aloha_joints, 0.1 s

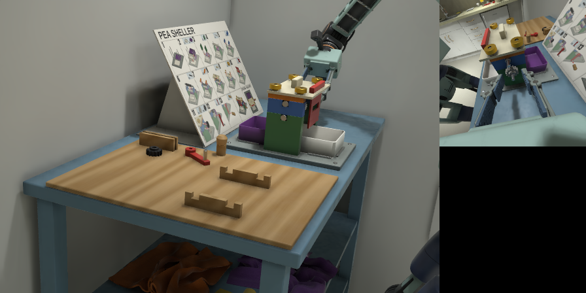R joints 52 57 11 81 31 90 -147, 439 -172 967, 0 87 -50, 100 1 1, 48. Torso joints 391. Base. Camera 116 1196 1262, 36 -88 -31, -91 -40 6
[0.915, 0.991, 0.193, 1.405, 0.535, 1.572, -2.560, 0.35, 0.391, 0.000, 0.000, 0.000]

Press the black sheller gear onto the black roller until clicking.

[0.933, 0.957, 0.196, 1.358, 0.530, 1.649, -2.525, 0.35, 0.391, 0.000, 0.000, 0.000]
